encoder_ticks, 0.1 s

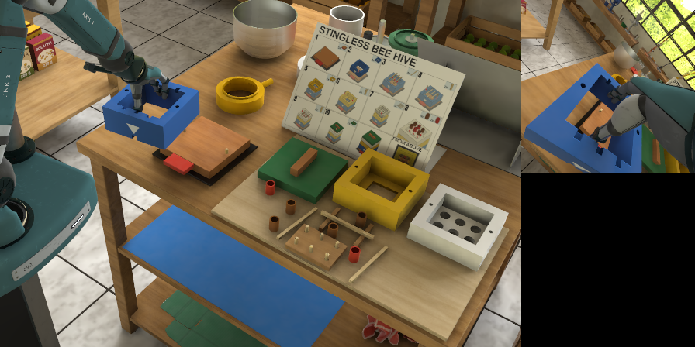R joints -91 21 122 -1 0, 33 516 170, 0 2 -100, -2 100 2, 86, tips 15 1 126, 21 104 125, 4 100 127. Torso joints 708. Base. Camera 825 -492 1053, -32 68 -66, 89 46 4
1009,2282,3442,2032,2048,86,15,1,126,21,104,125,4,100,127,708,0,0,2048

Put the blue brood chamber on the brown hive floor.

1012,2282,3439,2033,2045,96,19,-40,107,21,105,124,1,136,112,708,0,0,2048
